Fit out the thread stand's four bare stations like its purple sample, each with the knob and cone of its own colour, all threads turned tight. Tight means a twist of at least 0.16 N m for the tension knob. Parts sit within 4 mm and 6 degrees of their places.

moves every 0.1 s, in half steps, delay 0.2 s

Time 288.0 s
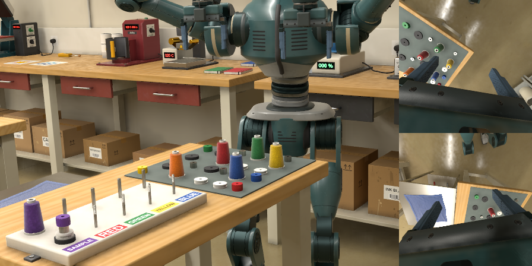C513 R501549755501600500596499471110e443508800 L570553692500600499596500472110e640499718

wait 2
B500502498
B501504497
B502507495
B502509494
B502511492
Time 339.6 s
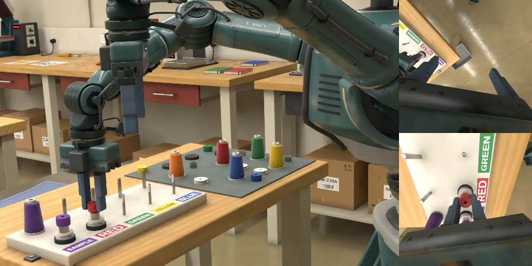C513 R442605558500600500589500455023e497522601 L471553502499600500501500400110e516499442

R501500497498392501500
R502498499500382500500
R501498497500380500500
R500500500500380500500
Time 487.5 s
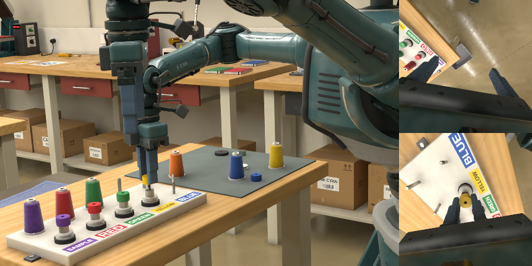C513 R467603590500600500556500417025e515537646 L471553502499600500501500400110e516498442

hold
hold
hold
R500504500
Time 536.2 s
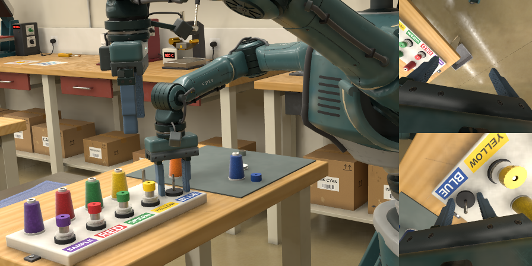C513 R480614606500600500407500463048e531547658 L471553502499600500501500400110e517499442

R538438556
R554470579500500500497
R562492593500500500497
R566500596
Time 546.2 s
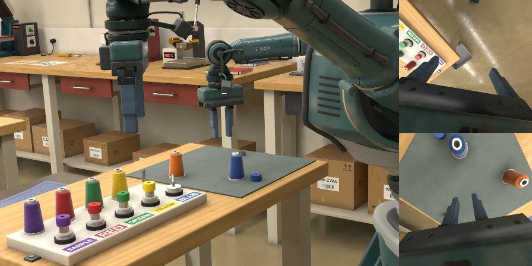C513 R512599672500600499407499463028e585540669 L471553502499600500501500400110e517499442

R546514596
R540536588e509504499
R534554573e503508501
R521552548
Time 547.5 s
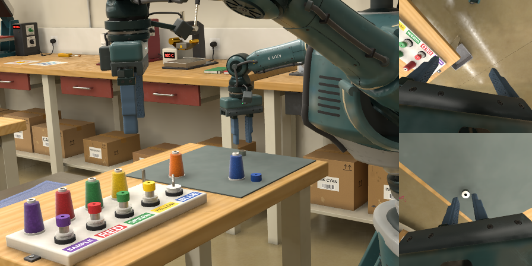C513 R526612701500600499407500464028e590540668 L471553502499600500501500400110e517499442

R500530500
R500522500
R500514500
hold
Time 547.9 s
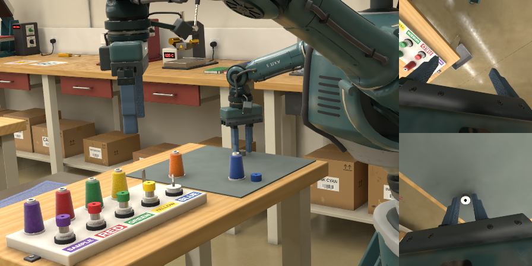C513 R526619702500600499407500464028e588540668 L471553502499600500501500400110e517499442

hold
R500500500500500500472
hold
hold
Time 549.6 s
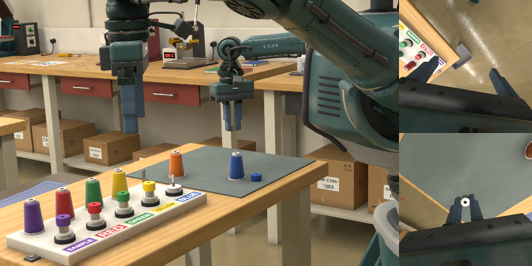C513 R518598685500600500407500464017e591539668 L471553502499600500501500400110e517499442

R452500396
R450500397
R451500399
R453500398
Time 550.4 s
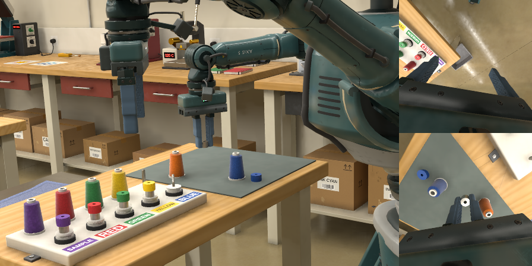C513 R497599642500600500407500463017e569541670 L471553502499600500501500400110e517499442

R450498397
R452498400
R458502406
R462504420
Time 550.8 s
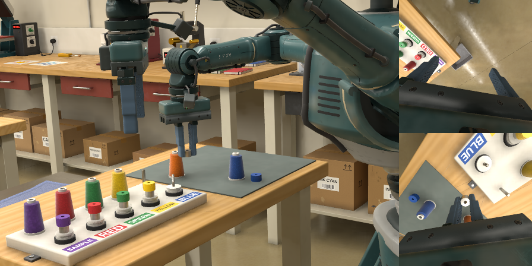C513 R487598620501600500407501463017e549541667 L471553502499600500501500400110e517499442

R474512445
R488520472
R498516492
hold
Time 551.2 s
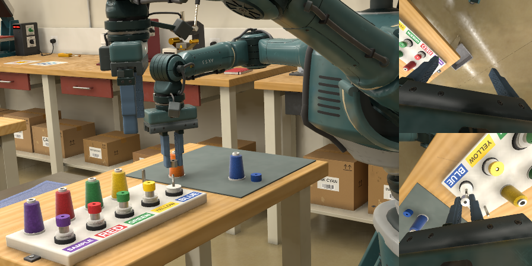C513 R480600606501600500407501463017e533543660 L471553502499600500501500400110e517499442

hold
hold
R498504501
R499508503
R500510500
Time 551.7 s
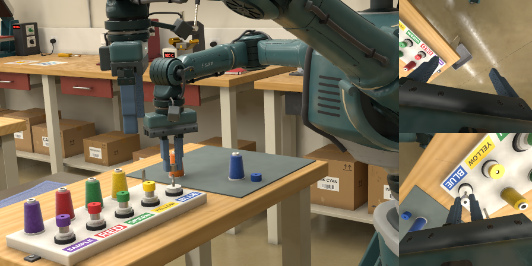C513 R480602606500600500407500463017e532544659 L471553502499600500501500400110e517499442

R500510500
R500510500
R500510500
hold
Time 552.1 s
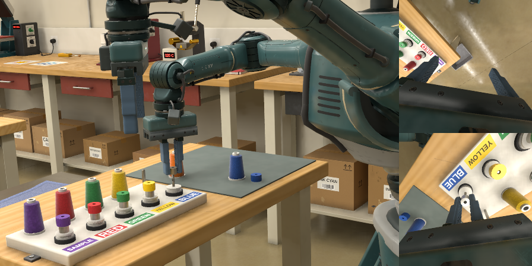C513 R480604606500600500407500463017e532544659 L471553502499600500501500400110e517499442

hold
R500500500
hold
R500502500
R500512500
R500520500
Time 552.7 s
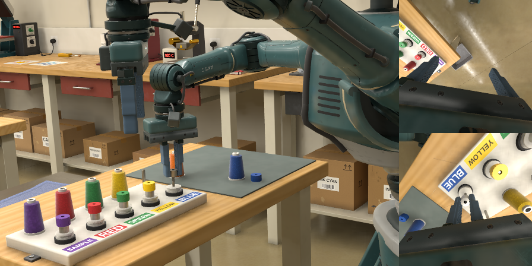C513 R480605606500600500407500463017e532545659 L471553502499600500501500400110e517499442

R500526500
R500526500
R502518499
R500508500500500500510
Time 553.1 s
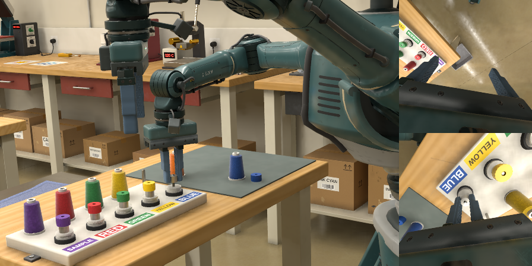C513 R480609606501600500407501463017e532546659 L471553502499600500501500400110e517499442

hold
hold
hold
hold
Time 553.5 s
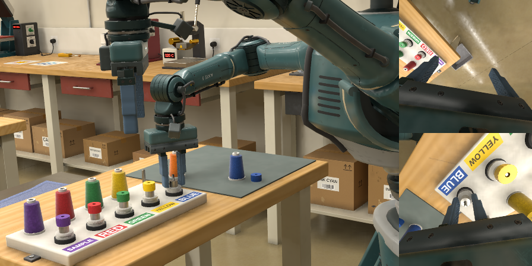C513 R480611606501600500407501463027e532547659 L471553502499600500501500400110e517499442

hold
R500482500
R504462502500498500500
R519446512501488502500
R539444526500478500503
R564462546500472500500
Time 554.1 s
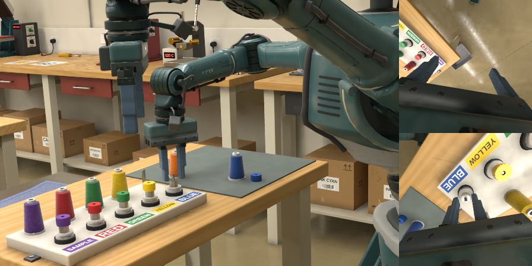C513 R480606606500600500408500461027e532545659 L471553502499600500501500400110e517499442

R584486559500470500504
R594500565500468500500
R594500565499468498500
R594500565501470497500
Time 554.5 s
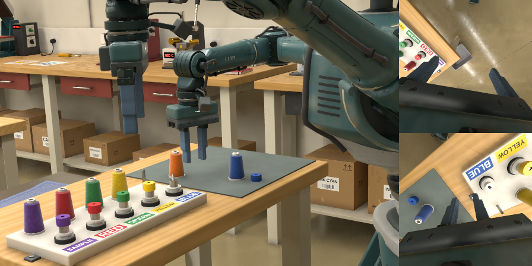C513 R495599616500600500417500444031e547542666 L471553502499600500501500400110e517499442

R594502565502470499504
R594504565500468500500e639492494
R591510562500468500500e634494479
R575532551500470500500e607498476
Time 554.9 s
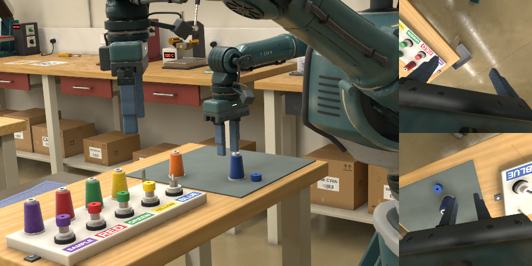C513 R515599630500600500432500427035e574540670 L471553502499600500501500400110e517499442

R556554539501472497500
R529552522501482497500
R511538510500492500500
R501518502
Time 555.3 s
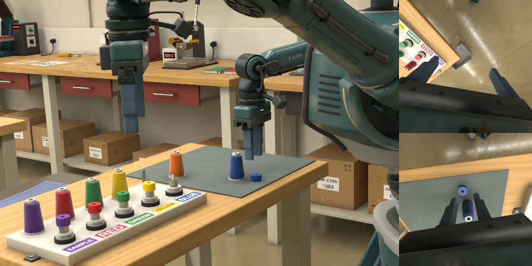C513 R529607639500600499449500414035e597539666 L471553502499600500501500400110e517499442

hold
R500500500
hold
R500502500
R498512501
R498524501
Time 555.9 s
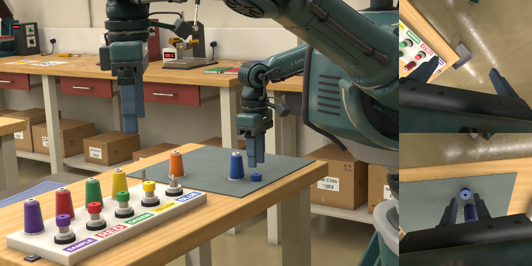C513 R530611640500600499450499413035e598538665 L471553502499600500501500400110e517499442

R498532501
R500536500
R500530500
R500522500
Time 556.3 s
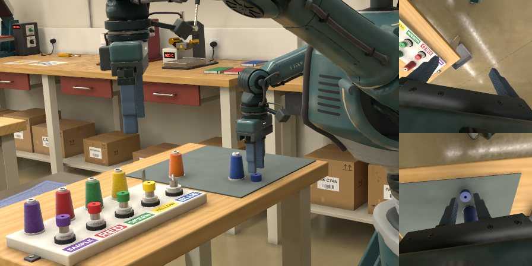C513 R529615640500600500450500413035e596538666 L471553502499600500501500400110e517499442

R500512500
R500506500
hold
hold
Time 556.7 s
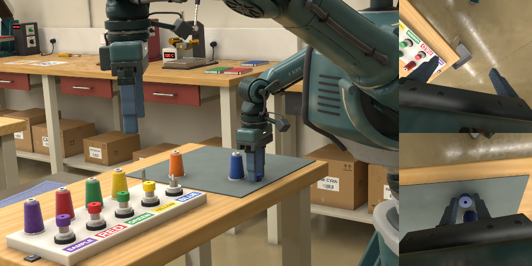C513 R529620640500600500450500413035e594538667 L471553502499600500501500400110e517499442

R500500500500500500465
hold
hold
hold
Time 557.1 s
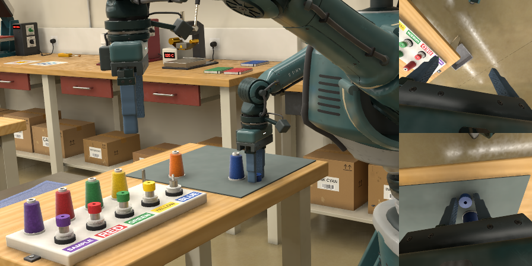C513 R529620640500600500450500413031e594538667 L471553502499600500501500400110e517499442

hold
hold
R500484500
R500466500
R500436500500498500500e524506490
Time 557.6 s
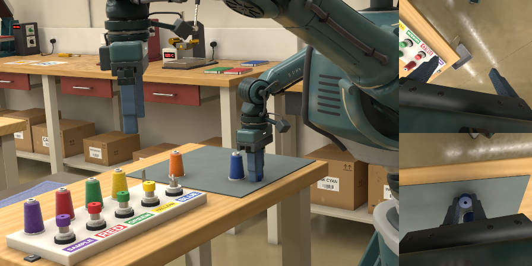C513 R529620640500600500450500413025e594538667 L471553502499600500501500400110e517499442

R495414496502492499500e522510494
R479414484502478499500
R457430470500466500500
R434460455499458498500
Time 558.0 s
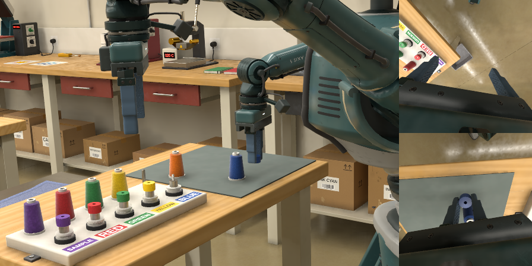C513 R529606639500600500454500411025e598538665 L471553502499600500501500400110e517500442

R421484445500454500500
R415498439500454500500
R413502440500454500500
R413500440500456500500
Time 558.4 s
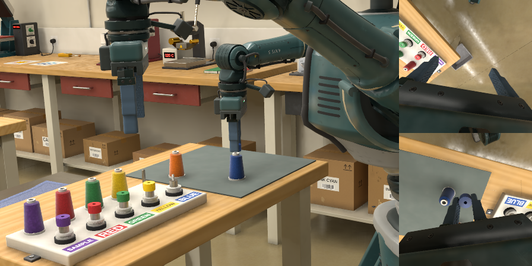C513 R515598630500600500483500402025e581540669 L471553502499600500501500400110e517499442

R412500438501456502500
R414500437499454503500e387502474
R415500439498454501500
R423502446498456501500
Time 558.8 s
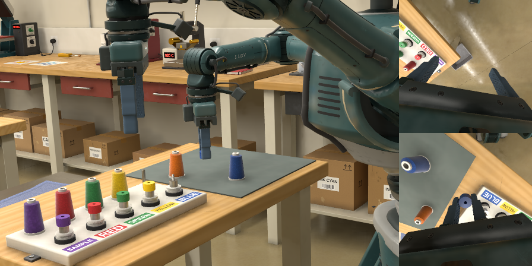C513 R496598617501600500515500401025e554542668 L471553502499600500501500400110e517499442

R436506454501458502500
R459514471501468502500
R481518488500480500500
R495514499
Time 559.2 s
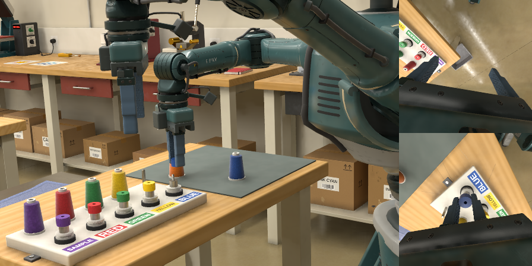C513 R481599606500600500545500411025e535543661 L471553502499600500501500400110e517499442

hold
R500500500501500502500
hold
hold
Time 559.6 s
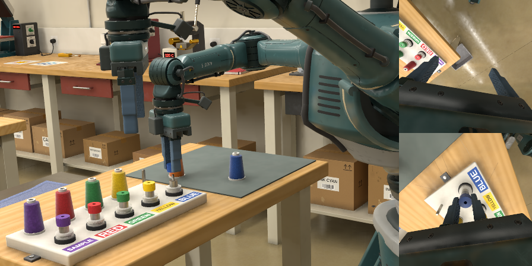C513 R480601606501600500550500413025e532544659 L471553502499600500501500400110e517499442

R500506500
R500510500
R500510500
R500508500
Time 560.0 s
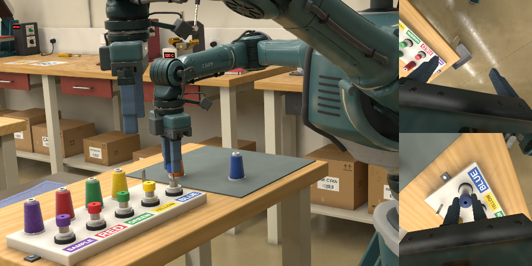C513 R480602606500600500550500413025e532544659 L471553502499600500501500400110e517499442

R500510500
R500510500
R500506500
hold
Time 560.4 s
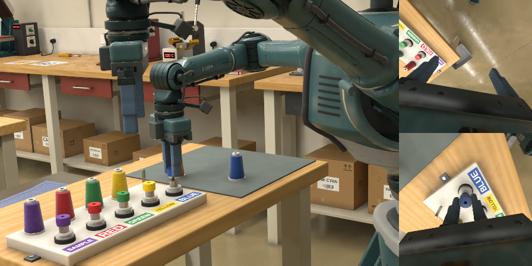C513 R480604606500600500550500413025e532544659 L471553502499600500501500400110e517499442

hold
R500504500
R500508500
R500508500
R502506499499504498500
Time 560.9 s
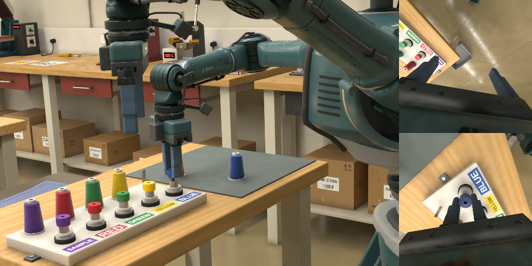C513 R480605606500600500550500413025e532545659 L471553502499600500501500400110e517499442

R502504499500526500500
R502504499500554500500
R502504499497584499500
R503504501497608499500e504498502
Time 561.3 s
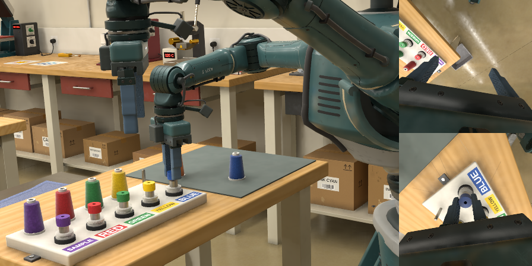C513 R480606606500600501544501410025e532545659 L471553502499600500501500400110e517499442

R503504501499620498500
R503504501499622498500
R502504499499622498500
R502504499499622498500
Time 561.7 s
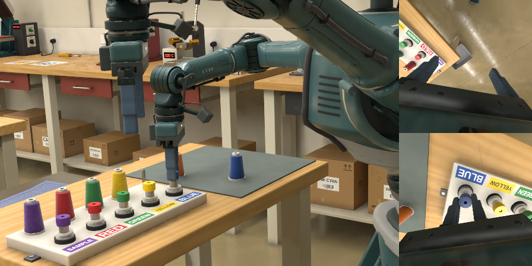C513 R480606606500600500476500403025e532545659 L471553502499600500501500400110e517499442

R502504499497622499500e504500502
R502504499497622499500
R502504499499624498500
R502504499500622500500
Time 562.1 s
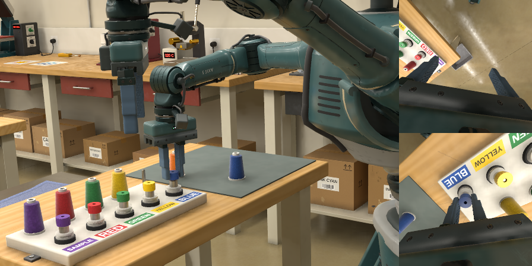C513 R480606606500600500406500465025e532546659 L471553502499600500501500400110e517499442

R502504499500622500500
R502504499499622498500e501498502
R502504499499622498500
R502504499500622500500
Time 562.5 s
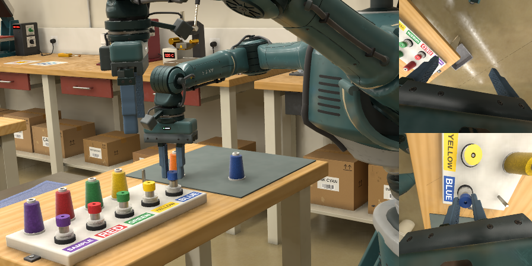C513 R480606606500600500408500539025e532547659 L471553502499600500501500400110e517499442

R502504499500622500500
R502504499497622499500
R502504499497622499500
R502504499499622498500e500500500
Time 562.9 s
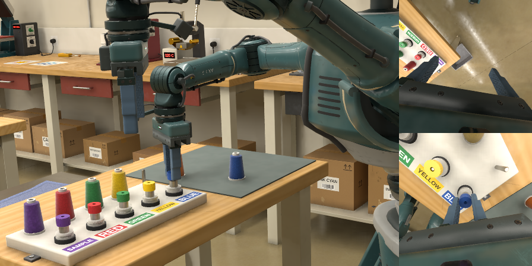C513 R480606606500600500470500595025e532547659 L471553502499600500501500400110e517499442

R502504499499622498500
R502504499500622500500
R502504499500622500500
R502504499497622499500e499500498
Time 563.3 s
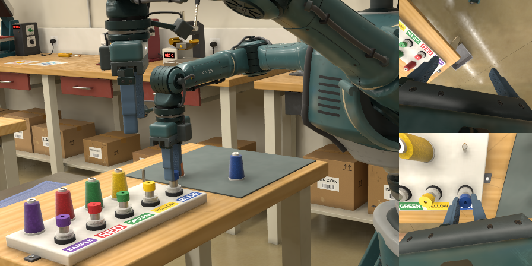C513 R480606606500600500562500579025e532547659 L471553502499600500501500400110e517499442

R502504499497622499500
R502504499497620499500
R502504499499602498500
R502504499500576500500
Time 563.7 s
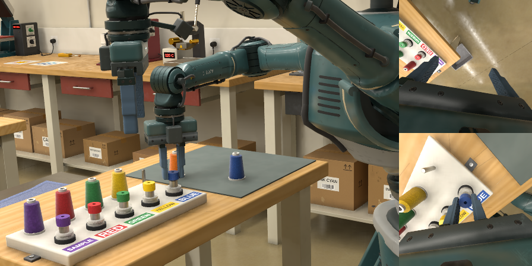C513 R480606606500600500599500515025e532547659 L471553502499600500501500400110e517499442

R502504499500544500500
hold
hold
hold
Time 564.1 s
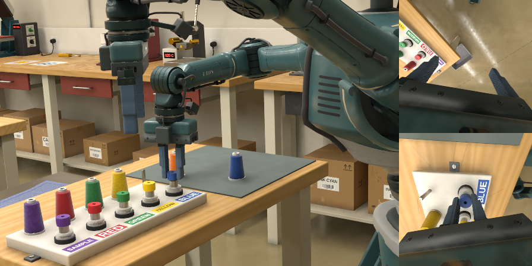C513 R480606606500600500592500460025e532548659 L471553502499600500501500400110e517499442

R502504499499474498510
R502504499500444500507
R502504499500412500500e501494502
R500502500500390500500
